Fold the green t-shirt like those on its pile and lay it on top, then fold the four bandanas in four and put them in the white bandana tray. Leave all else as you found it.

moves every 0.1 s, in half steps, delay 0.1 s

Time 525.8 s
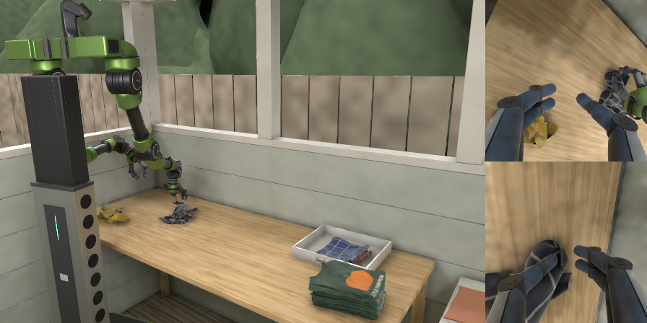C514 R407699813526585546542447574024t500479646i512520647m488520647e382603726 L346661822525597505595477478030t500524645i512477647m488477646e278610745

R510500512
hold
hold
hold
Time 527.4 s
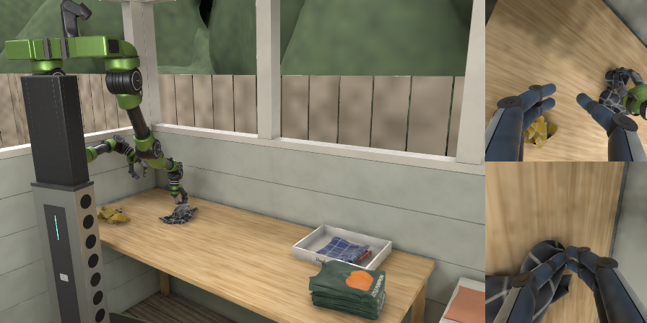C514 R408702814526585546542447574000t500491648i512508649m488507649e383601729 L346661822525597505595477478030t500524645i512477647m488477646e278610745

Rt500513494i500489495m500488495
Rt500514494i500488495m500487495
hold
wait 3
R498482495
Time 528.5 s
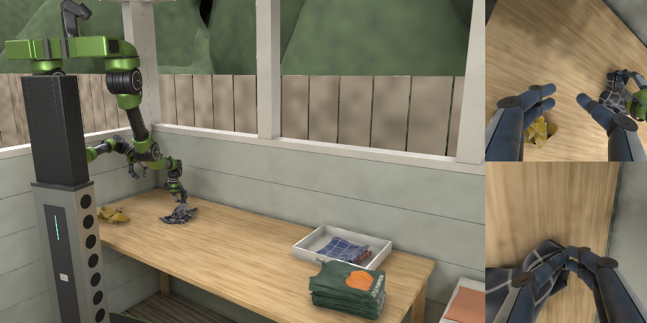C514 R407695812526585546542447574000t500491647i512508648m488506649e381605722 L346661822525597505595476478030t500524645i512477647m488477646e278610745

R495436484
R497456489
hold
hold
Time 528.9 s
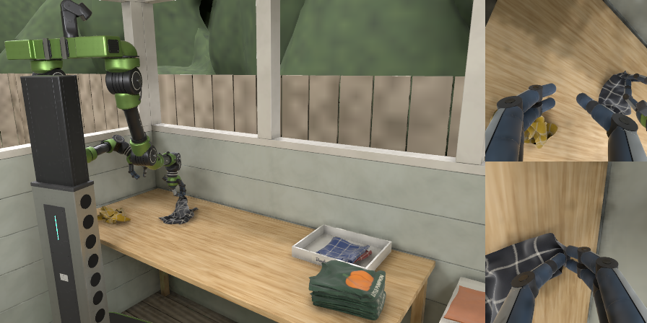C514 R406687810526585546542447574000t500491647i512508648m488506649e380606717 L346661822525597505595476478030t500524645i512477647m488477646e278610745

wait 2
R499500497
R498492495502502501500
R498472490505506503500
R499452484509512505500
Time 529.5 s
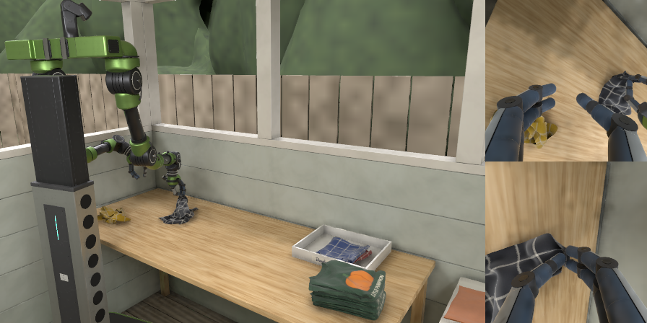C514 R406686809526585546543447573000t500491647i512508648m488506649e379607715 L346661822525597505595477478030t500524645i512477647m488477646e278610745

R501436480512516507500
R501428476515518510500
R501420476517520511500
R502414474517522511500
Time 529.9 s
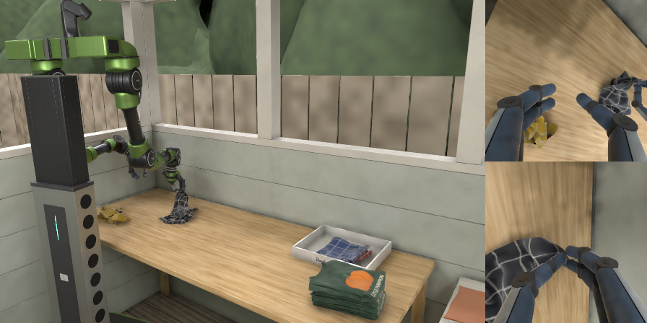C514 R406678807527583549549445567000t500491647i512508648m488506649e378609710 L346661822525597505595476478030t500524645i512477647m488477646e278610745

R503406472517524511500
R505398473519526512500
R507392474520526513500
R509386475524526515500
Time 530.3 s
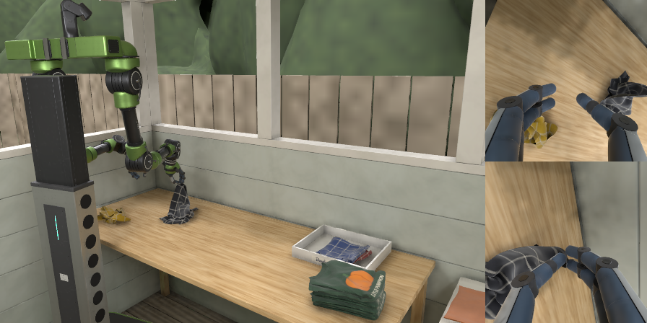C514 R407662803528580553562443554000t500491647i512508648m488506649e377610700 L346661822525597505595476478030t500524645i512477647m488477646e278610745

R511380474526526516500
R513378475529524518500
R515376476531524519500
R516376479531522519500
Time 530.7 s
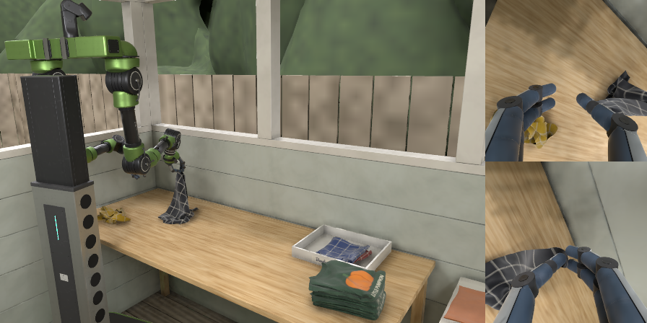C514 R409645800529576559572442539000t500491647i512508648m488506649e376611695 L346661822525597505595476478030t500524645i512477647m488477646e278610745

R516378479531522519500
R515380481532520517500
R514386482530520516500
R514392482528518515500
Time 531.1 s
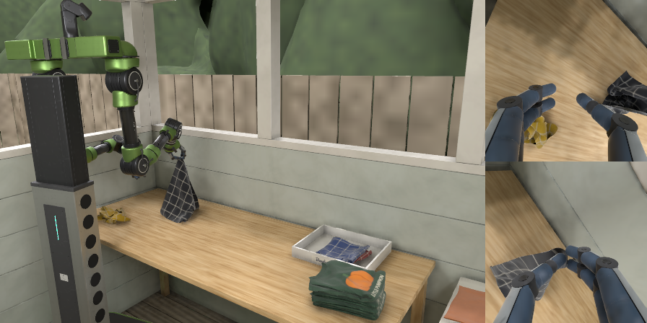C514 R412624797529567568582446518000t500491647i512508648m488507649e375611691 L346661822525597505595476478030t500524645i512477647m488477646e278610745

R511398483526516516500
R510406485524516515500
R511412488522514514500
R511418488521514511500
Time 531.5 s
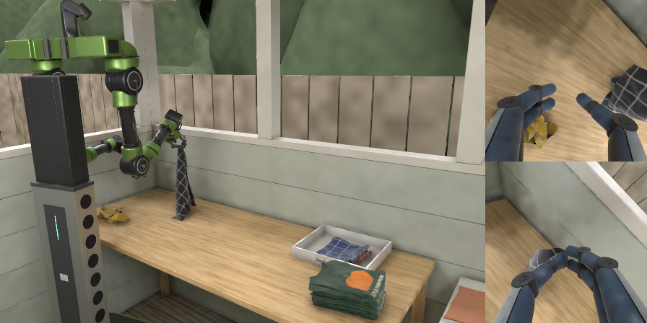C514 R413608795530560574587451504000t500491647i512508648m488507649e375611691 L346661822525597505595477478030t500524645i512477647m488477646e278610745

R511424488519514510500
R508434489518512509500
R504456493
hold
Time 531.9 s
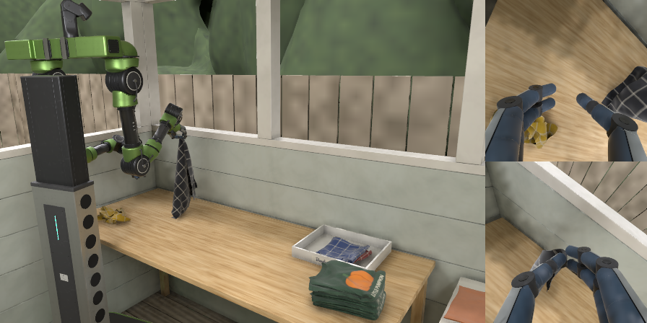C514 R415597794532555577590456494000t500491647i512508648m488507649e376611692 L346661822525597505595477478030t500524645i512477647m488477646e278610745

hold
hold
hold
hold
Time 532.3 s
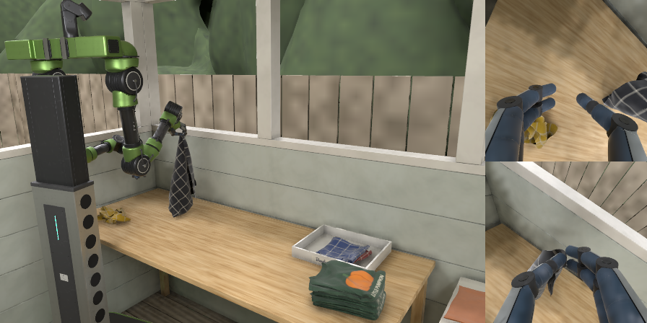C514 R415594794533553578590458491000t500491647i512508648m488507649e376611693 L346661822525597505595477478030t500524645i512477647m488477646e278610745

hold
hold
hold
hold
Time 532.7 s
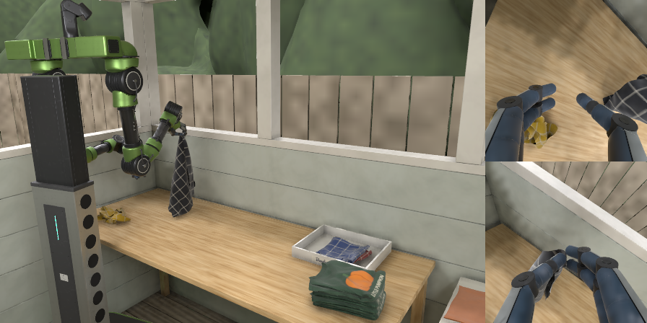C514 R415594794533553578590458491000t500491647i512508648m488507649e376611693 L346661822525597505595477478030t500524645i512477647m488477646e278610745

hold
hold
hold
hold
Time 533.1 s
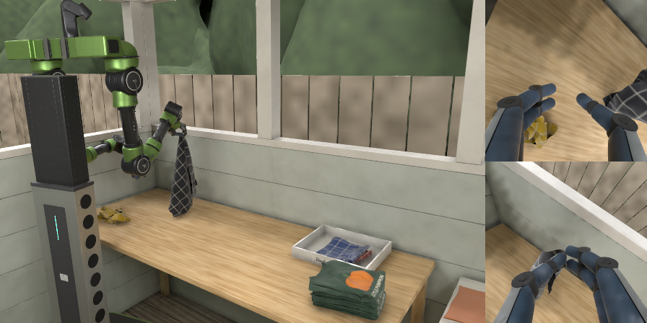C514 R415594794533553578590458491000t500491647i512508648m488507649e376611693 L346661822525597505595477478030t500524645i512477647m488477646e278610745

hold
hold
hold
hold
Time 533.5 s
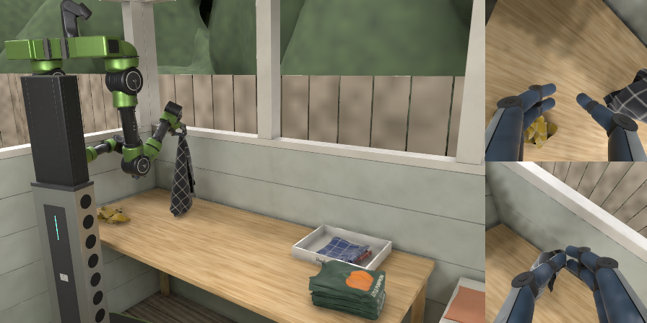C514 R415594794533553578590458491000t500491647i512508648m488507649e376611693 L346661822525597505595477478030t500524645i512477647m488477646e278610745

hold
hold
hold
hold
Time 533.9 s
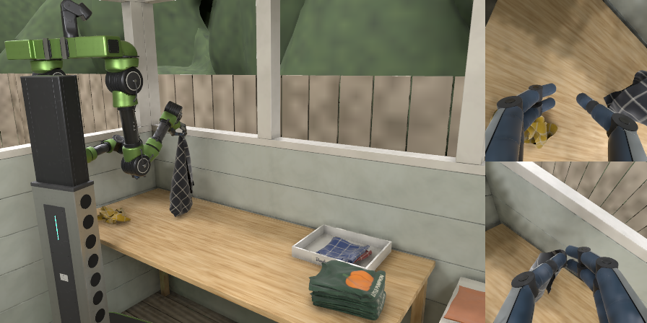C514 R415594794533553578590458491000t500491647i512508648m488507649e376611693 L346661822525597505595477478030t500524645i512477647m488477646e278610745

hold
hold
hold
hold
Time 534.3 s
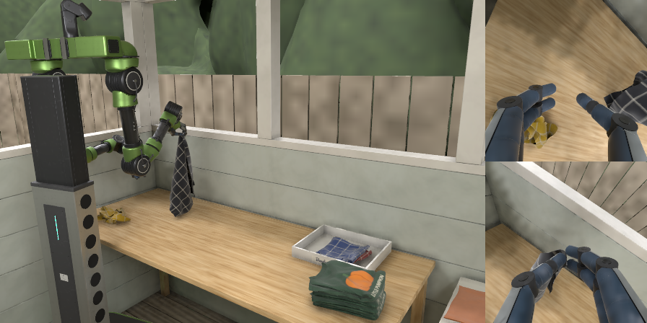C514 R415594794533553578590458491000t500491647i512508648m488507649e376611693 L346661822525597505595477478030t500524645i512477647m488477646e278610745

hold
hold
hold
hold
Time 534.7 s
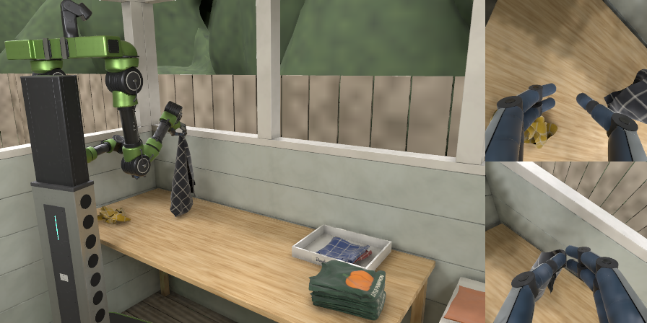C514 R415594794533553578590458491000t500491647i512508648m488507649e376611693 L346661822525597505595477478030t500524645i512477647m488477646e278610745

hold
hold
hold
hold
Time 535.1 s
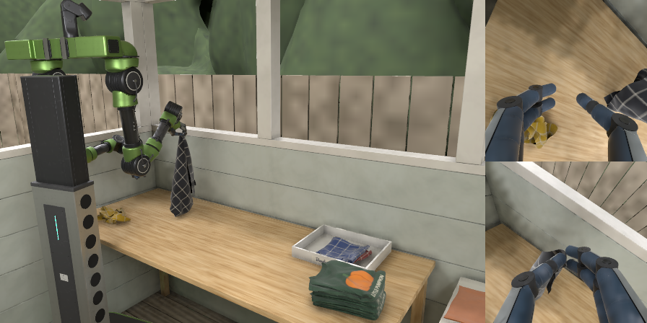C514 R415594794533553578590458491000t500491647i512508648m488507649e376611693 L346661822525597505595477478030t500524645i512477647m488477646e278610745

hold
hold
hold
hold
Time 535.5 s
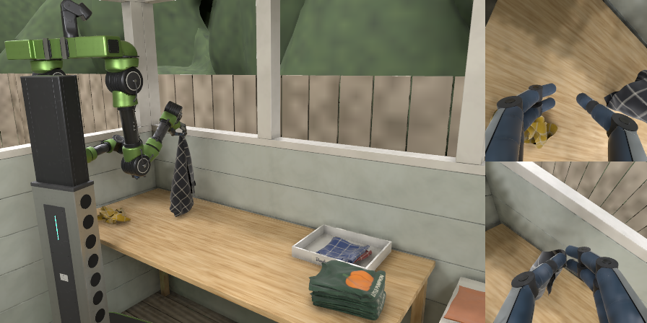C514 R415594794533553578590458491000t500491647i512508648m488507649e376611693 L346661822525597505595477478030t500524645i512477647m488477646e278610745

hold
hold
hold
hold
hold
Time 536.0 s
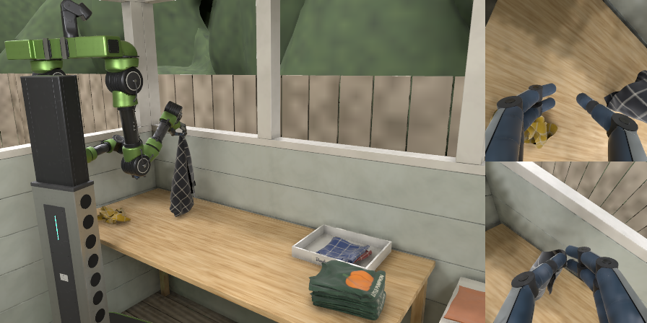C514 R415594794533553578590458491000t500491647i512508648m488507649e376611693 L346661822525597505595477478030t500524645i512477647m488477646e278610745

hold
hold
hold
R492512477498496499500
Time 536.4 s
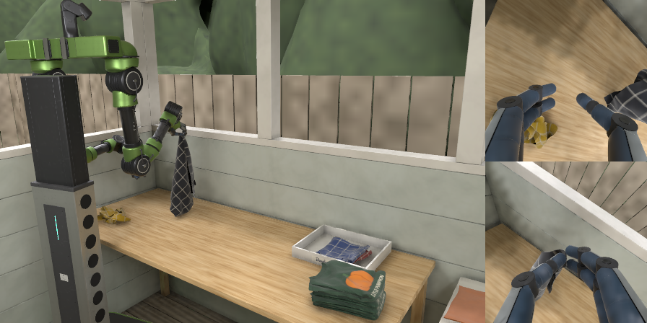C514 R415594794533553578590458491000t500491647i512508648m488507649e376611693 L346661822525597505595477478030t500524645i512477647m488477646e278610745

R485524456496494498500
R477536436494490499500
R472546424492488498500
R472556417490486497500
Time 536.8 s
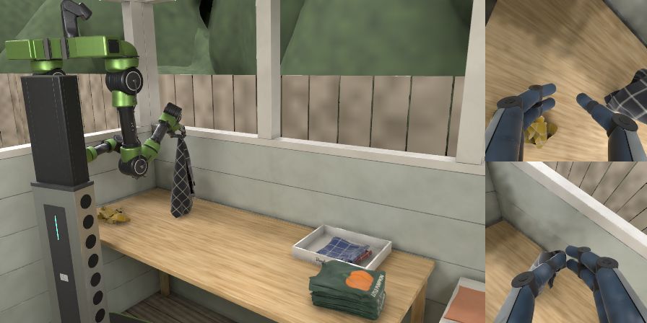C514 R414597789531554578590457494000t500491647i512508648m488507649e373611688 L346661822525597505595477478030t500524645i512477647m488477646e278610745

R474568412489484494500
R477580406488482493500
R479590403487482491500
R482598402487480491500
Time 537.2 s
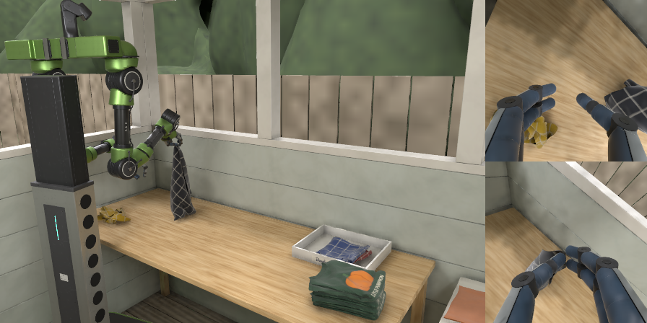C514 R409608774525558577589454505000t500491647i512508648m488507649e360609674 L346661822525597505595476478030t500524645i512477647m488477646e278610745

R483594407487480491500
R488568433
R493538462
R497516485
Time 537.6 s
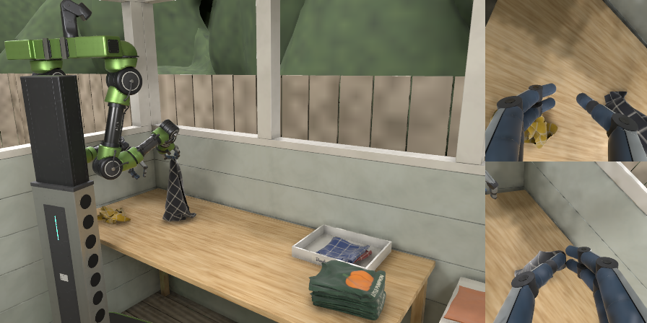C514 R407620762521561576586451516000t500491647i512508648m488507649e351606668 L346661822525597505595476478030t500524645i512477647m488477646e278610745

hold
hold
hold
hold
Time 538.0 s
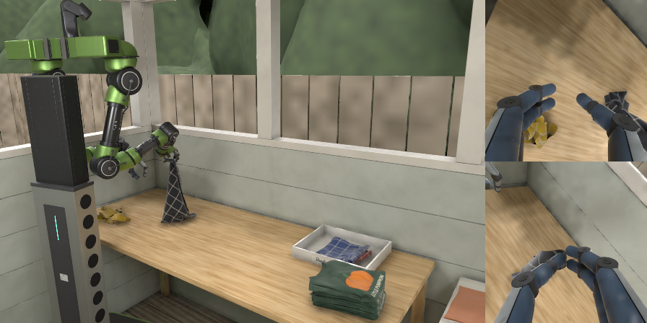C514 R407622760520562576585451517000t500491647i512508648m488507649e349606667 L346661822525597505595477478030t500524645i512477647m488477646e278610745

hold
hold
hold
hold
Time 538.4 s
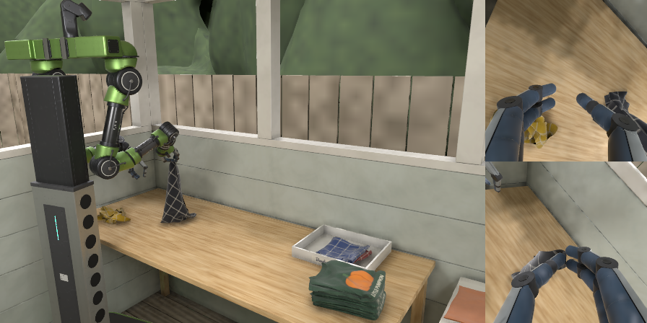C514 R407622760520562576585451517000t500491647i512508648m488507649e349606667 L346661822525597505595477478030t500524645i512477647m488477646e278610745

hold
hold
hold
hold
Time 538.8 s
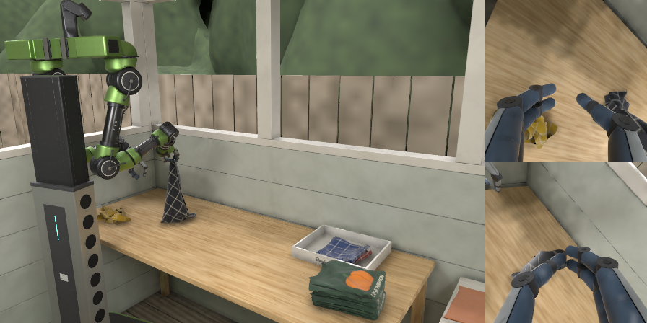C514 R407622760520562576585451517000t500491647i512508648m488507649e349606667 L346661822525597505595477478030t500524645i512477647m488477646e278610745

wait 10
R509508496500508504500 L506502492501504498500
R518512491500514509500 L514504487504508497500
R527520487501522512500 L520504479504512497500
R533522484501528514500 L525506475504514497500
R540528480501532516500 L527506471505516496500
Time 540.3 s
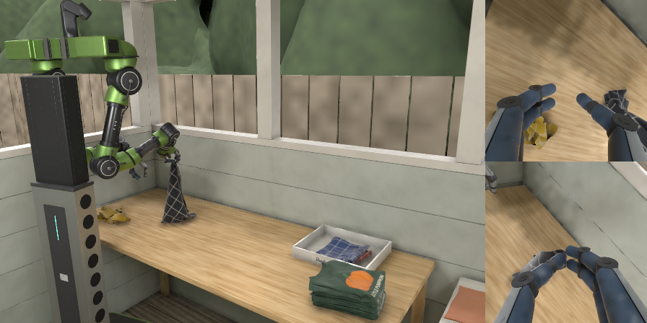C514 R409624759522563575588454512000t500491647i512508648m488507649e348606668 L347662821526596506594476474030t500524645i512477647m488477646e278610745

R546532477500534521500 L529506470503516495500
R554538474500538521500 L533506468503518495500
R561542471499540522500 L536508467503520495500
R569546469499544524500 L539508464506522494500
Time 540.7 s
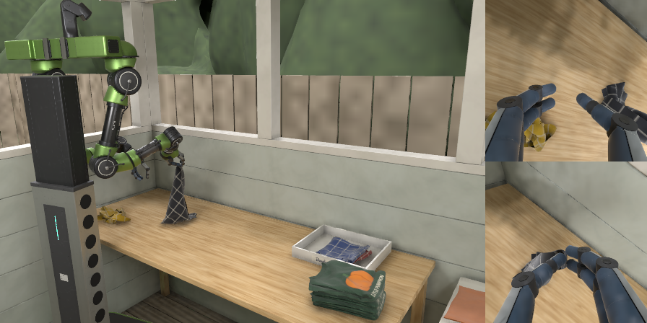C514 R416628756529565570593463496000t500491647i512508648m488507649e347606671 L352662817529596505591475466030t500524645i512477647m488477646e278610744

R572550466500544525500 L540508462506522494500
R576552463502544526500 L538508462506522494500
R577554462502544526500 L538508462506522494500
R578556460503542524500 L537508465506520494500
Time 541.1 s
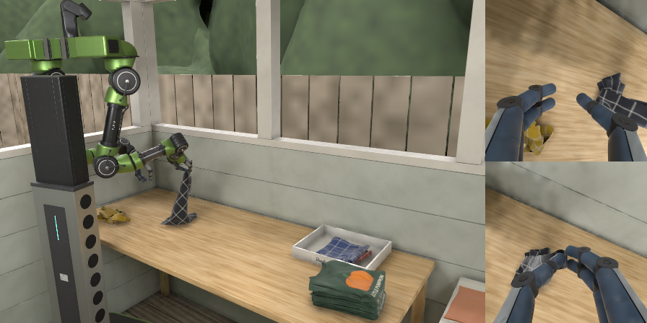C514 R427635752535569563594475475000t500491647i512508648m488507649e347607676 L358663811532595504585473455030t500524645i512477647m488477646e279610744

R577554462503538524500 L534506466506520494500
R572554461502536522500 L532506469503518495500
R569550464503532520500 L528506472503516495500
R564548464502530517500 L525506475503514495500
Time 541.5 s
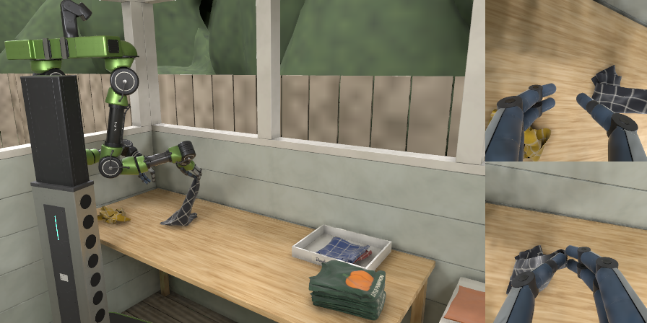C514 R439644746538573556589488455000t500491647i512508648m488507649e352609682 L364664806535594503579472445030t500524645i512477647m488477646e280610744

R560542468503526515500 L522506475502514496500
R542530477502518510500 L516504483502510496500
hold
hold
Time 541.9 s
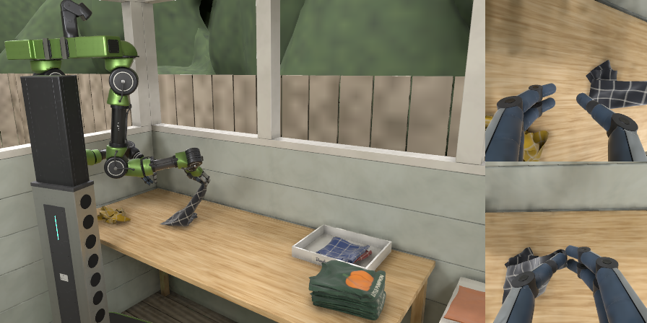C514 R449651741539576552582497443000t500491647i512508648m488507649e357610685 L368665802537593502574471439030t500524645i512477647m488477646e281610744

R502504496499502502500
R499502497
hold
hold
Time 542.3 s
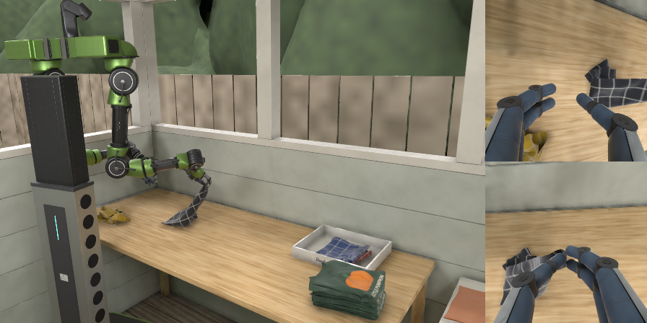C514 R450652740539577551581497441000t500491647i512508648m488507649e358610685 L368665802538593502573471439030t500524645i512477647m488477646e281610744

hold
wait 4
R496486516501498498500
R495470531501494498500
R493456548502492496500
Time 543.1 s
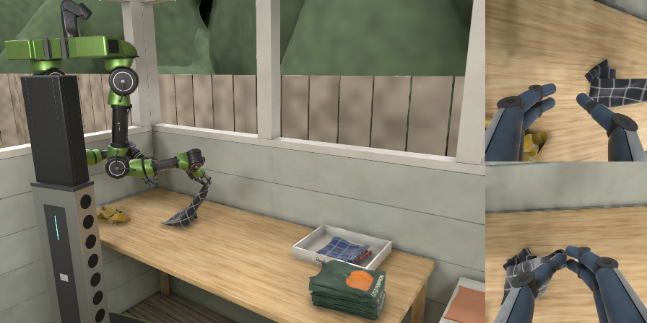C514 R450651741539577551581497442000t500491647i512508648m488507649e358610685 L368665802538593502573471439030t500524645i512477647m488477646e281610744

R492450557502490496500
R489450567500488496500
R487454572500488496500
R484462582501486494500
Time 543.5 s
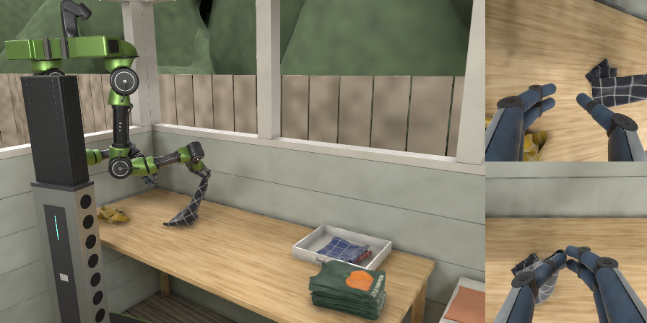C514 R449643750538576553584496446000t500491647i512508648m488507649e361610684 L368665802538593502573471439030t500524645i512477647m488477646e281610744

R482472590503484495500
R476482605500482496500
R471492618497482496500
R466500629496482495500
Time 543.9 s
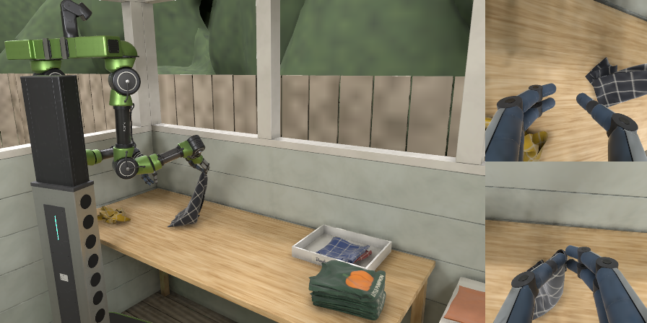C514 R446639765536575556588493453000t500491647i512508648m488507649e366611684 L368665802538593502574471439030t500524645i512477647m488477646e281610744

R466506629494482494500
R472508612495482497500
R483514588495482497500
R498534555494486499500
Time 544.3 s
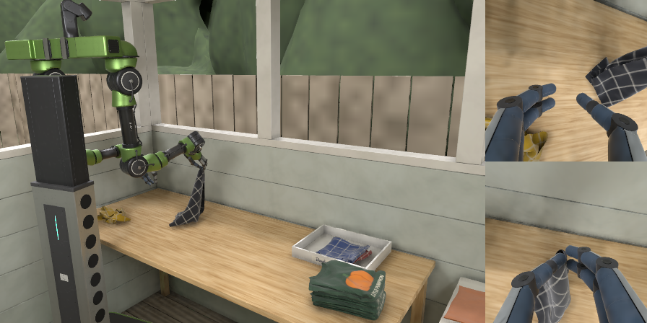C514 R441640784532576556592490462000t500491647i512508648m488507649e374611689 L368665802538593502574471439030t500524645i512477647m488477646e281610744

R509556530493492501500
R518572509494496503500
R522576498494498503500
R525572491494500503500
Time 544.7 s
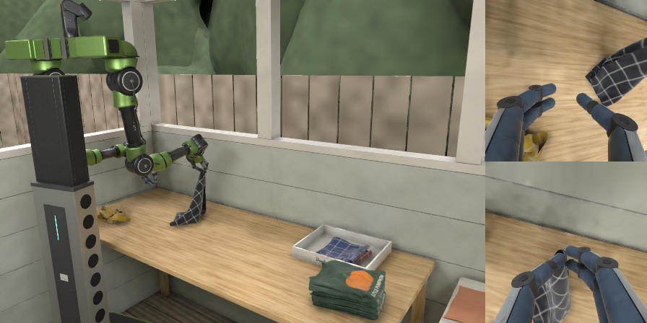C514 R443649789529579555594489467000t500491647i512508648m488507649e380611695 L368665802538593502573471439030t500524645i512477647m488477646e281610744

R523564487494500503500
R517544489
hold
R505510496
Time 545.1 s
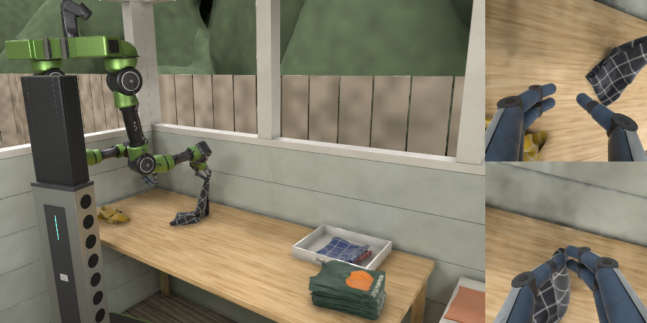C514 R446657788527580553594490467000t500491647i512508648m488506649e382611696 L368665802538593502574471439030t500524645i512477647m488477646e281610744

hold
hold
hold
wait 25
R495488497500496496500 L499502497504506497500
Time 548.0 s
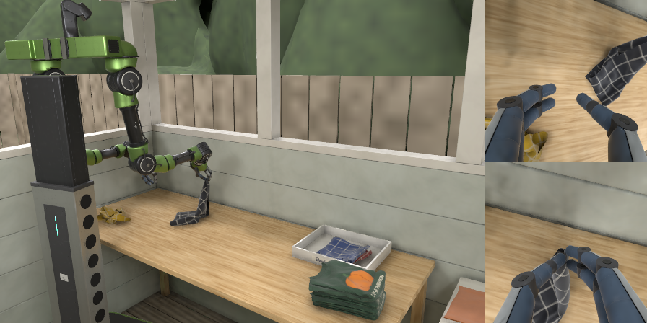C514 R446658788527581552594490467000t500491647i512508648m488506649e382610696 L368665802538593502573471439030t500524645i512477647m488477646e281610744

R493476496500492491500 L497502496506512492500
R491466495503488486500 L497504496508516489500
R489462494504486484500 L497506496509518487500
R488458493505486482500 L498506495509520487500
